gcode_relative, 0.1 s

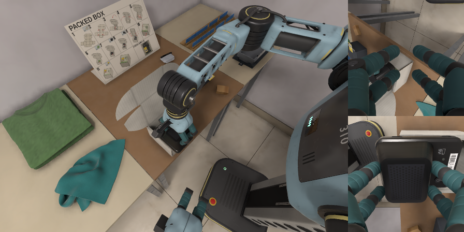R 430 68 165, 0 0 -100, 97 -25 0, 57, tips 19 -37 131, 19 36 131, -19 36 131, -19 -36 131. L 298 238 201, 0 -63 -77, 0 77 -63, 15, tips 19 16 131, 19 -15 131, -19 -16 131, -19 16 131. Base. Camera 323 266 654, 26 -43 -86, -88 -48 -2

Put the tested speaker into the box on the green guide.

T1 G91 G1 X8.9 Y-7.8 Z-1.2 A0.4 B1.1 C0.0 S41.7
